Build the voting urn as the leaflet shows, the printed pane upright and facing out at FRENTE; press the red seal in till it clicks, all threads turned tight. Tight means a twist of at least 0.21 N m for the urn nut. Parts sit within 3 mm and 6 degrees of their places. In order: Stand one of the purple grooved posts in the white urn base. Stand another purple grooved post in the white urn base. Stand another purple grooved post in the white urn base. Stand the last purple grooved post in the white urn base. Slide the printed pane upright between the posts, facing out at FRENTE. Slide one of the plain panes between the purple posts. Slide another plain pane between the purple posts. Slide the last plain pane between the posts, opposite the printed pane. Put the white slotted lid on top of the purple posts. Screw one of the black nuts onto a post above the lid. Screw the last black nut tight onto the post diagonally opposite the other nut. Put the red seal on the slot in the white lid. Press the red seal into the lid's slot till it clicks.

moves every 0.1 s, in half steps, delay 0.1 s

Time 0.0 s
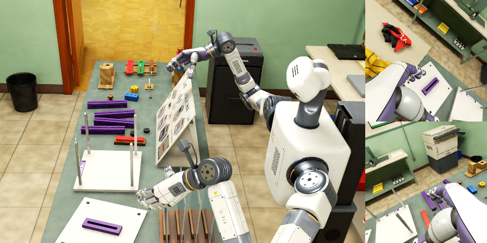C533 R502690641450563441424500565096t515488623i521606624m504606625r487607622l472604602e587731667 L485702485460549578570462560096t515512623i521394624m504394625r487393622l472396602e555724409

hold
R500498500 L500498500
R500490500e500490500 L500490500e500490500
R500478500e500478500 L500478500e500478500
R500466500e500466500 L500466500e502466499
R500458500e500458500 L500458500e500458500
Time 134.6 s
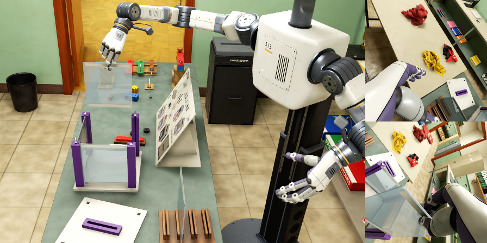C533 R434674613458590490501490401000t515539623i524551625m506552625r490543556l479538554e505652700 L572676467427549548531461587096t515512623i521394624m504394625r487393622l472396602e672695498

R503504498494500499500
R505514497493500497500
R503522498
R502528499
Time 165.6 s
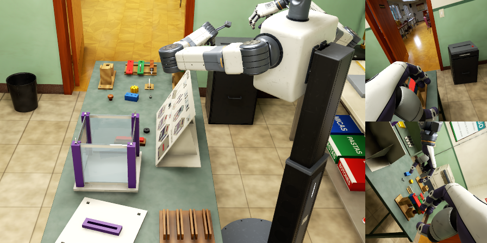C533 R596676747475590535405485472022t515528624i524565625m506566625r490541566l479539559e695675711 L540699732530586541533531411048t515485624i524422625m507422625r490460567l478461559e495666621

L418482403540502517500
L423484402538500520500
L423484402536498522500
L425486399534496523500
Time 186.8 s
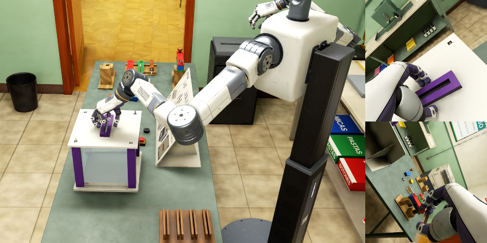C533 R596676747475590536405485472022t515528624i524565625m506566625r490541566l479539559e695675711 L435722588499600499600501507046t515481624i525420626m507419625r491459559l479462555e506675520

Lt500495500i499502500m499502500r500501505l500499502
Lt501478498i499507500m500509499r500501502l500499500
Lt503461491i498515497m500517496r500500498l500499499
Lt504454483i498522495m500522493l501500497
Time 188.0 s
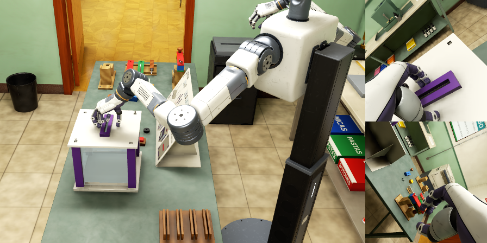C533 R596676747475590536405485472022t515528624i524565625m506566625r490541566l479539559e695674712 L435722588499600499600501507055t515491624i524421625m507420626r490460566l478461559e506675520

L502426513503496498500t505454480i498522494m499521492e484482506
L506430537509492496500t499519504i501492501m501493502r500500502l500500502e479506526
L514460572516486494500m501485506r500500502l500500502e476542557
L522492601519488492500r500500502e475562577
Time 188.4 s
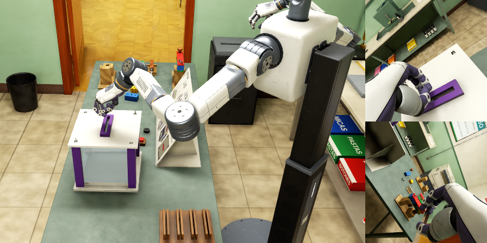C533 R596676747475590536405485472022t515528624i524565625m506566625r490541566l479539559e695674712 L435712590500600500600500509000t518446613i522439622m505442619r490460563l479461557e503673521

L526506615517496493500i500495501r500500501l500500501e477562585
L528516614514508496500e483552576
L533526610509520499500e491546569
L537538603506530501500e497540557
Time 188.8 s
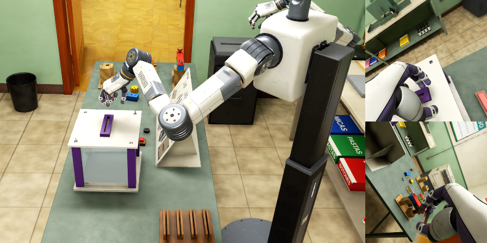C533 R596676747475590536405485472022t515528624i524565625m506566625r490541566l479539559e695674712 L440710609504599512599494514042t515481624i524424625m506425625r490460566l478461559e499684536

L538552597502536503500e502536547
L539566591499542503500e507534539
L541574586498546504500e511532534
L539580577498548504500e512528528
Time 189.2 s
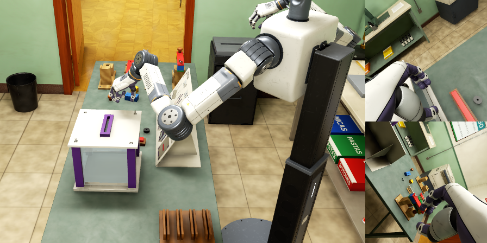C533 R596676747475590536405485472022t515528624i524565625m506566625r490541566l479539559e695675712 L448719631506599513599495489043t515482624i524424625m507424625r490460566l478461560e499691547

L541586572496550505500e514526524
L541590564496552508500e514526524
L541594562496552508500
L541598557496552508500
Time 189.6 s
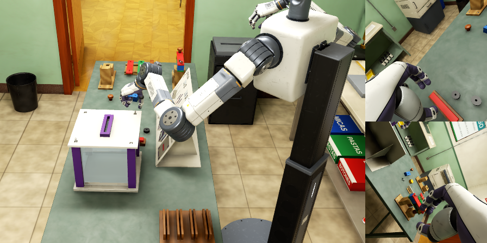C533 R596676747475590536405485472022t515528624i524565625m506566625r490541566l479539559e695674712 L455735645507599508590497457043t515482624i524424625m507424625r490460566l478461560e501696552

L539598555496552508500
L537596552496550508500
L536590546496546508500
L529574536497538507500e494500531
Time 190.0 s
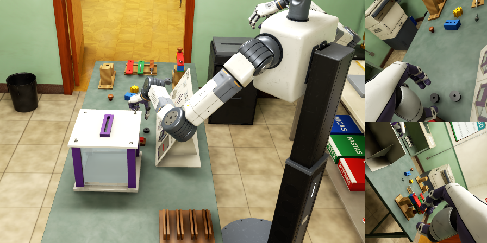C533 R596676747475590536405485472022t515528624i524565625m506566625r490541566l479539559e695674712 L463754656504600502570499429043t515482624i524424625m507424625r490460566l478461560e503700558

L521556527499528506500e488492522
L511534517499516503500e487490516
hold
L501502502500502500500
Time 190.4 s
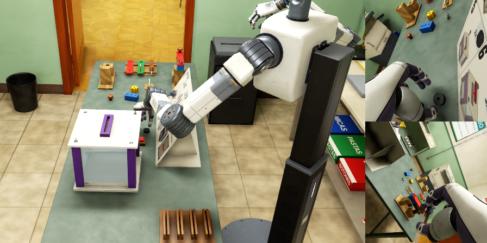C533 R596676747475590536405485472022t515528624i524565625m506566625r490541566l479539559e695674712 L467766662500600500554500416043t515482624i524424625m507424625r490460566l478461560e501700564

hold
hold
L501514497
L501528497
L502542499e504504509
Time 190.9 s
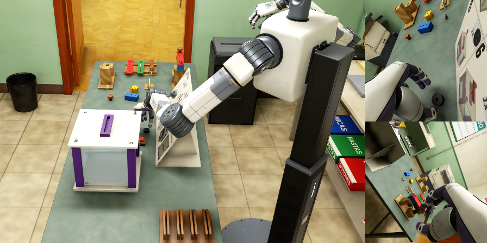C533 R596676747475590536405485472022t515528624i524565625m506566625r490541566l479539559e695675712 L467767662500600500554500416043t515482624i523424625m507424625r490460566l478461560e501700564

L500542500e496498512
L500538500e498498511
L500530500
L500516500
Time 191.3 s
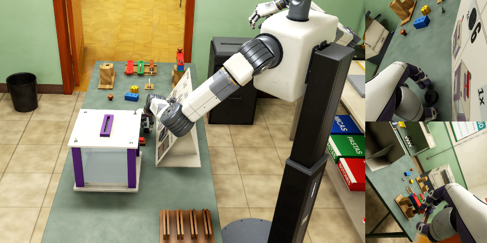C533 R596676747475590536405485472022t515528624i524565625m506566625r490541566l479539559e695674712 L467775662500600500554500416043t515482624i523424625m507424625r490460566l478461560e501700566

hold
hold
hold
Lt500495500i500505500m500505500
hold
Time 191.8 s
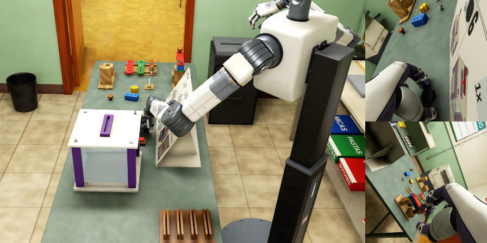C533 R596676747475590536405485472022t515528624i524565625m506566625r490541566l479539559e695674711 L468777662500600500554500416043t515482624i523424625m507425625r490460566l478461560e502701567

Lt500495500i500505500m500506500
Lt500496500i500505500m500506500
Lt500496500i500505500m500506500
Li500505500m500506500
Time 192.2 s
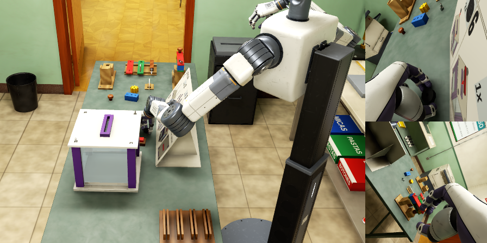C533 R596676747475590536405485472022t515528624i524565625m506566625r490541566l479539559e695674711 L467777662500600500554500416030t515476624i523431625m506432626r490460566l478461560e502701567

Lt500496500i500505500m500506500
Lt500501500i500505500m500501500
Li500505500
Li500505500
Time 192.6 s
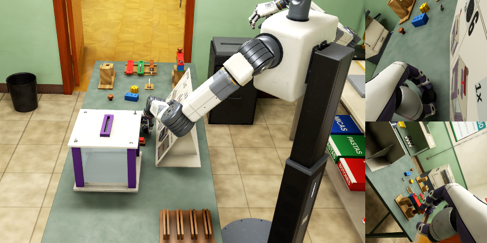C533 R596676747475590536405485472022t515528624i524565625m506566625r490541566l479539559e695674711 L467777662500600500554500416025t515476625i524437626m507436626r490460566l478461560e502701567

Lt500491498i500502499m500505498l501500499
Lt501485497i499503499m499507498r500500497l501500497
Lt501489498i499501499m500505498
Lt501490498i499503499m500506498r500500497
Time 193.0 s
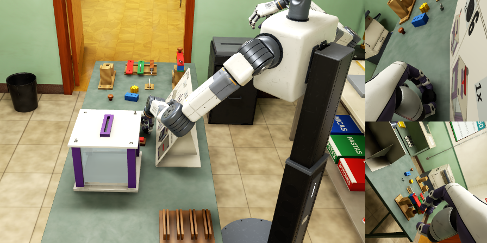C533 R596676747475590536405485472022t515528624i524565625m506566625r490541566l479539559e695674711 L467777662500600500554500416022t515474624i524438625m506437626r490460564l479461558e502701567

Lt501489497i499505498m500507497r500500497l501499497
Lt501488497
Lt501487497r500500497
L500498500m499507497r500500497l500500498
L500482500t501486497l500500498
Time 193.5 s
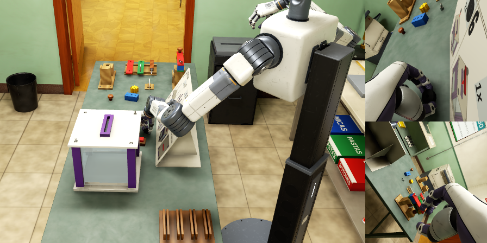C533 R596676747475590536405485472022t515528624i524565625m506566625r490541566l479539559e695674711 L467777662500600500554500416022t516474624i523438625m506437625r490460561l479460555e502701567

L500462500i500505498m500508497r500499497l500500498
L499440503502500499500i500506498l500499498
L501422502503500493500t500486496
L502404503507502486500t500485496r499499499
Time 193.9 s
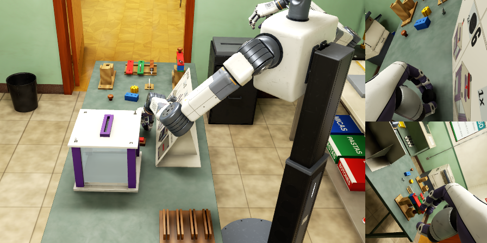C533 R596676747475590536405485472022t515528624i524565625m506566625r490541566l479539559e695674711 L467771662500600500554500416021t516474624i524438625m507437625r491459557l479460552e500698565

L505390504509502477500l500499499
L506380508513502472500t501483495i498506498m499509496r499499499
L507376507513502469500i498507498m499510496r500499499e474458479
L506376506515502468500r500498499
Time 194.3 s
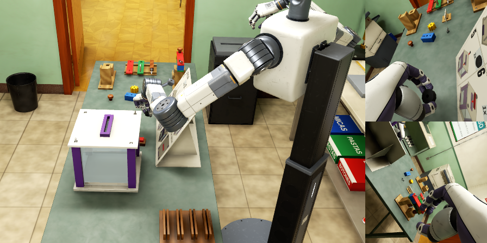C533 R596676747475590536405485472022t515528624i524565625m506566625r490541566l479539559e695674711 L469751663512599506553498415021t515473624i524438625m507437625r490458556l478459551e494690560

L505376504516500466500
L501378502518498462500
L500380500518496459500
L499380498520494455500
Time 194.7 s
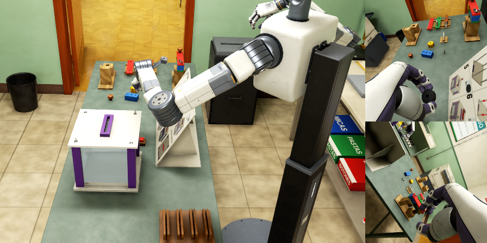C533 R596676747475590536405485472022t515528624i524565625m506566625r490541566l479539559e695675712 L471727664534593516552496415021t515473624i523438625m506437625r490457556l478458551e490683556

L497380495520490451500
L494386492521488445500
L493392490520486443500
L494400487520484443500
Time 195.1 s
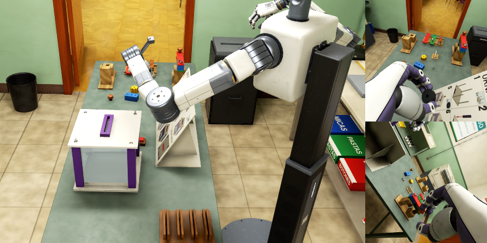C533 R596676747475590536405485472022t515528624i524565625m506566625r490541566l479539559e695675712 L471703664559575531555490417021t515473624i523438625m506437625r490457556l478458551e488678554

L493408486519482442500
L492422484518482440500
L491430482516482441500
L492438481514482442500
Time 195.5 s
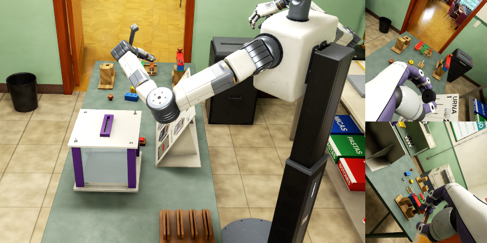C533 R596676747475590536405485472022t515528624i524565625m506566625r490541566l479539559e695675712 L471686662576547545558481421021t515473624i523438625m506437625r490457556l478458551e489677551

L492442481513480441500
L492450481512480439500
L492456481510482440500
L494460480510482440500
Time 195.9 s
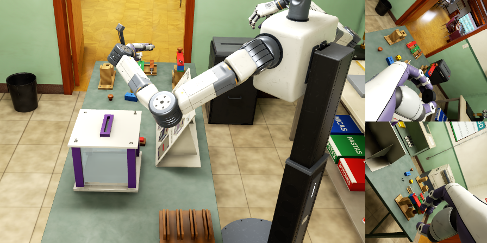C533 R596676747475590536405485472022t515528624i524565625m506566625r490541566l479539559e695675712 L469671659580506559557463427021t515473624i523438625m506437625r490457556l478458551e491678546

L494464480509482441500
L493468478509482441500
L494470477509482441500
L496474479508482440500
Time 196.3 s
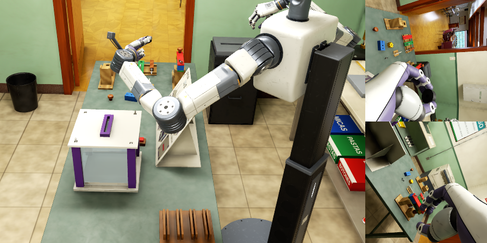C533 R596676747475590535405485472022t515528624i524565625m506566625r490541566l479539559e695675712 L467662655568472568548446430021t515473624i523438625m506437625r490457556l478458551e495679539

L496476479508482440500
L496480479508484440500
L496482479508484440500
L497484478508484440500
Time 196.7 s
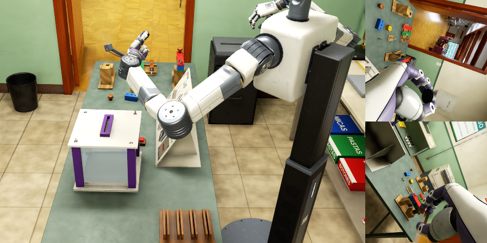C533 R596676747475590535405485472022t515528624i524565625m506566625r490541566l479539559e695675712 L465656651542446572531434432021t515473624i523438625m506437625r490457556l478458551e499679531

L497486478506484441500
L497488478508484440500
L496490479508484440500
L497492481508484440500
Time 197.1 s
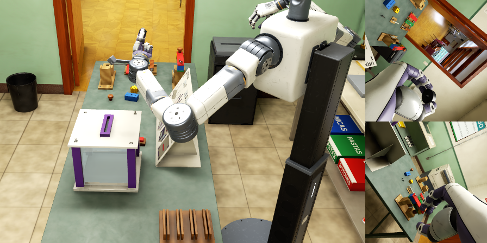C533 R596676747475590536405485472022t515528624i524565625m506566625r490541566l479539559e695675712 L463653647509432572511428431021t515473624i523438625m506437625r490457556l478458551e503676524

L497492481508484440500
L497494478508484440500
L497496478509484441500
L497496478510484440500
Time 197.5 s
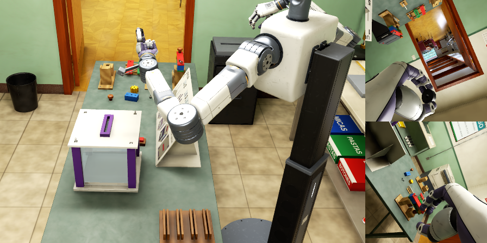C533 R596676747475590536405485472022t515528624i524565625m506566625r490541566l479539559e695675712 L461651643473432568490432427021t515473624i523438625m506437625r490457556l478458551e507673518

L497498481510482440500
L497498481510482440500
L494500480510482440500
L494502480513482441500
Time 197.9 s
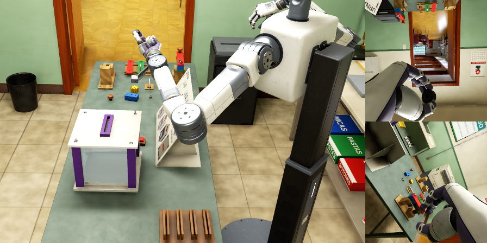C533 R596676747475590536405485472022t515528624i524565625m506566625r490541566l479539559e695675712 L459651639441445559473445421021t515473624i523438625m506437625r490457556l478458551e509670515

L494504480512482442500
L496506479513482441500e504506502
L494506480514480442500e501506502
L494508480514480442500e498510508
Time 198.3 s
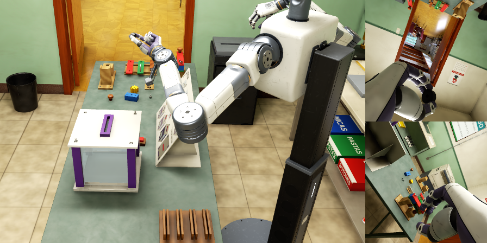C533 R596676747475590536405485472022t515528624i524565625m506566625r490541566l479539559e695675712 L457653634417469546465464413021t515473624i523438625m506437625r490457556l478458551e510669513

L492508481513478443500
L492512481514478442500
L492512481515476444500
L491516479515476444500
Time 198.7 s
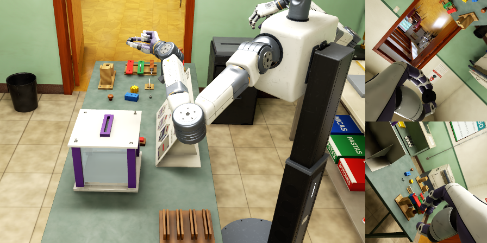C533 R596676747475590536405485472022t515528624i524565625m506566625r490541566l479539559e695675712 L456655630406496534467483407021t515473624i523438625m506437625r490457556l478458551e509670515

L489518481515476444500
L489520481517474446500
L489522481517472446500
L491526482517470446500
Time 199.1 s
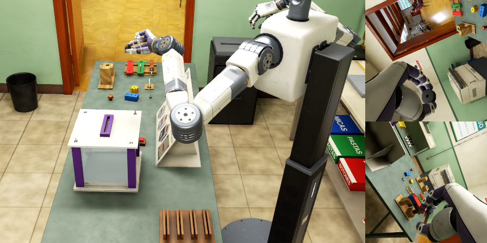C533 R596676747475590536405485472022t515528624i524565625m506566625r490541566l479539559e695674712 L454660626407533518483506402021t515473624i523438625m506437625r490457556l478458551e507672518

L491528482518470447500
L492532481516468448500
L492536481517468450500
L492538481517466450500
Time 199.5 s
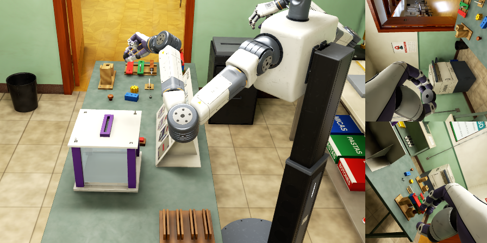C533 R596676747475590536405485472022t515528624i524565625m506566625r490541566l479539559e695674712 L452666622420559508504519402021t515473624i523438625m506437625r490457556l478458551e504675522

L492542481515464451500t500484495i499506498
L493544483515462451500
L494550484515460454500
L497556485514458457500
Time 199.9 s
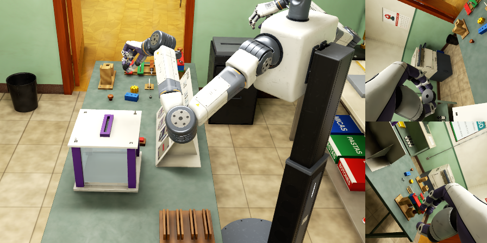C533 R596676747475590536405485472022t515528624i524565625m506566625r490541566l479539559e695674712 L452676618446584500537523410021t515473624i523438625m506437625r490457556l478458551e503679526

L500562486514456459500
L504568485514454459500
L508574487513450462500
L514580493511448469500
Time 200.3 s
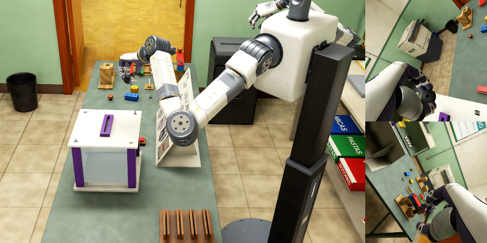C533 R596676747475590536405485472022t515528624i524565625m506566625r490541566l479539559e695674712 L452686615470595497563518425021t515473624i523438625m506437625r490457556l478458551e505686530

L519588497510446472500
L522590497508448476500
L521586498506454479500
L514570500503470486500
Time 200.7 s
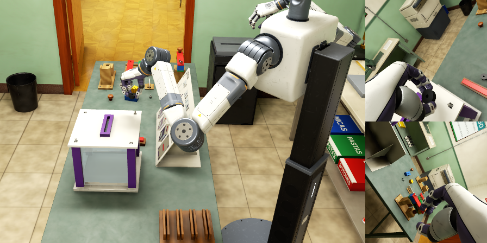C533 R596676747475590536405485472022t515528624i524565625m506566625r490541566l479539559e695674712 L457705614494600499590505456021t515473624i523438625m506437625r490457556l478458551e510696535

L507550500501486494500
L502526499
hold
hold
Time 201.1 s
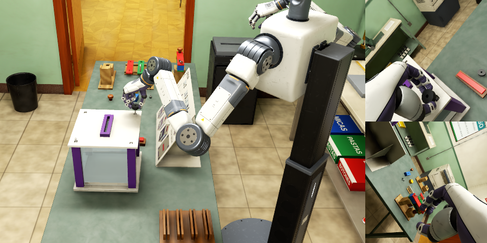C533 R596676747475590536405485472022t515528624i524565625m506566625r490541566l479539559e695674712 L459715613500600500595500469021t515473624i523438625m506437625r490457556l478458551e515701537

hold
L498504504
L497508507497500499500
L497512507
L498510501
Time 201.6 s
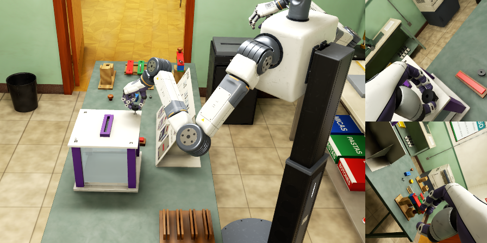C533 R596676747475590536405485472022t515528624i524565625m506566625r490541566l479539559e695674712 L459716614500600500595500469021t515473624i523438625m506437625r490457556l478458551e515701537

L500512500
L500510500
L500508500
hold
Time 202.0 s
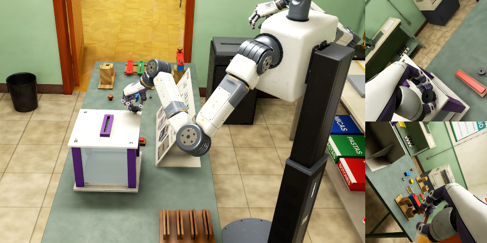C533 R596676747475590536405485472022t515528624i524565625m506566625r490541566l479539559e695674712 L459718614500600499595500469021t515473624i523438625m506437625r490457556l478458551e515702538

L500500500
hold
hold
L500506500
L500512500500502500500
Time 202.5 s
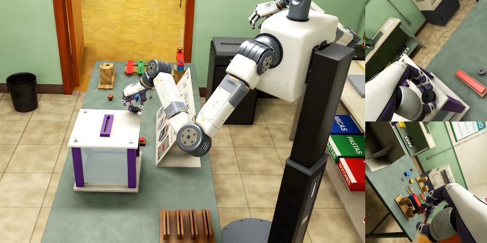C533 R596676747475590536405485472022t515528624i524565625m506566625r490541566l479539559e695674712 L459719614500600499595500469021t515473624i523438625m506437625r490457556l478458551e515702537

L500512500500512500500
L500506500500530500500
L503504501500556500500
L503504501500578500500
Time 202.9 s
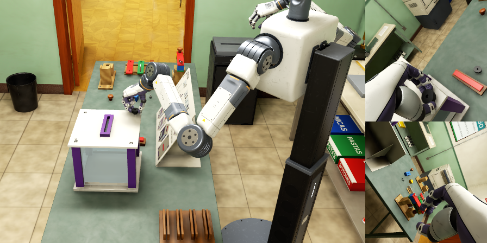C533 R596676747475590536405485472022t515528624i524565625m506566625r490541566l479539559e695674712 L459720614500600499590500457021t515474624i523438625m506437625r490457556l478458551e516701535

L504504499502596499500e486444447
L504502499502606499500
L504502499502612499500e468448481
L504502499502614499500
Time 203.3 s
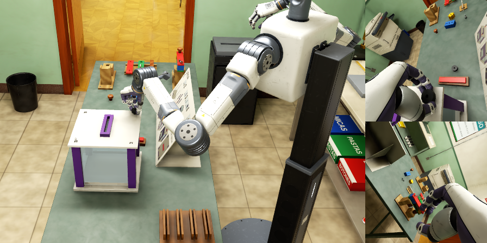C533 R596676747475590536405485472022t515528624i524565625m506566625r490541566l479539559e695675711 L459720614499600499555500417021t515473624i523438625m506437625r490457556l478458551e513691526

L504502499502612499500
L506502498501612497500e452492551
L506502498501614497500
L506502498502612499500t502483496m500511496
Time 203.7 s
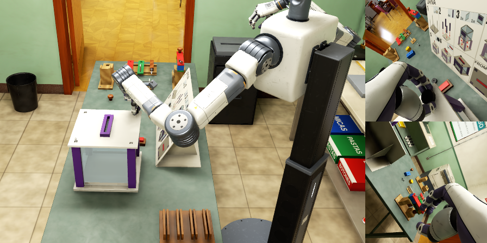C533 R596676747475590536405485472022t515528624i524565625m506566625r490541566l479539559e695674712 L459721614499600500476500403021t514474624i523439625m506437625r490457556l478458551e505685529

L503500498500608500500
L503500498500598500500e453488574
L503500498499578498500e462478554
L503500498499554498500e472474531
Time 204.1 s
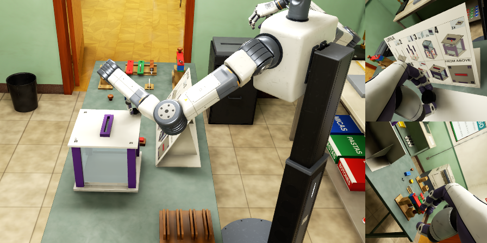C533 R596676747475590536405485472022t515528624i524565625m506566625r490541566l479539559e695674712 L460721614499600501420500440021t515475624i523439624m506438625r490457556l478458551e495684544

L503500498498528501500
hold
hold
Li500504499m499509496
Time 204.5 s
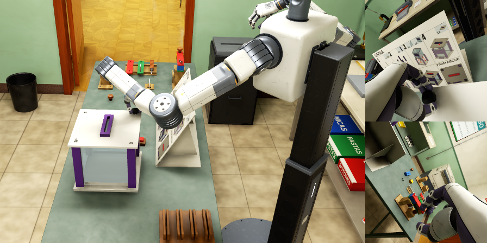C533 R596676747475590536405485472022t515528624i524565625m506566625r490541566l479539559e695675712 L460720614499600501410500456021t516475624i523440624m506439625r490457556l478458551e491681548

hold
Lt500491498i500502500m500504498
L504502499t500501500i499500500m501500500e498492497
L507500503t500502500i499498500m501498500e497488495
L509500503t500503500i500495500m500496500e496488493
L512500507499500498500t500508499i500487500m500486500r500501502l500501501e496494498
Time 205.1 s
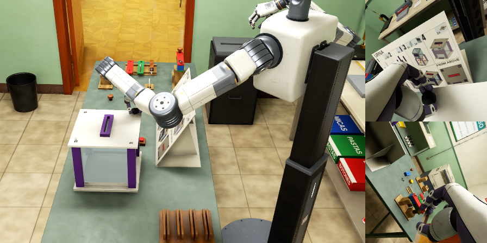C533 R596676747475590536405485472022t515528624i524565625m506566625r490541566l479539559e695674711 L460720614499600501410500456024t515478625i523439625m507438625r490457556l478458551e491679547

L513500508t500507499i501487500r500504504l500502505
L508500519499492498500t500505499r500501505l500501504
L501500531500480500500t500502500i500495501r500501503l501502504
L502500539500468500500t499499500i500498501r500500506l501501505
